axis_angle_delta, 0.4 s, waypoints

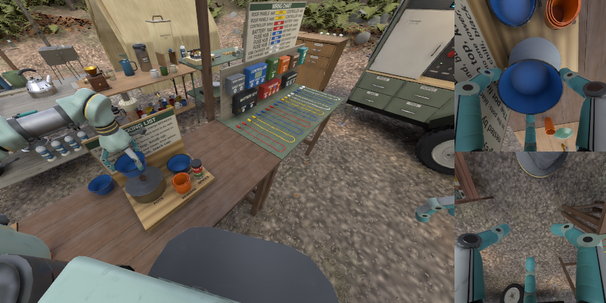R 313 -410 347, 0 0 -100, 94 34 0, 77, tips 0 -47 147, 41 24 146, -40 23 146. L 407 481 221, -1 0 -100, -31 -95 0, 103, tips 0 61 147, 51 -29 147, -52 -29 147. Base. Head 13 45. Camera 105 20 673, 69 15 -71, 22 -98 0

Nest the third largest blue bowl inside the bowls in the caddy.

right position: 0.0 0.0 0.0; rotation: 0.96 -0.28 -0.08 0.1; gripper: 7.8; thumb: 0.0 0.0 0.0; index: 0.1 0.0 0.0; middle: 0.0 0.0 0.0
left position: 13.9 -8.8 -6.7; rotation: 0.00 -0.01 -1.00 13.9; gripper: 8.9; thumb: 0.0 -0.5 0.0; index: -1.0 0.5 0.0; middle: 1.1 0.4 0.0
base: 0.0 0.0 0.0
head: -0.2 0.0
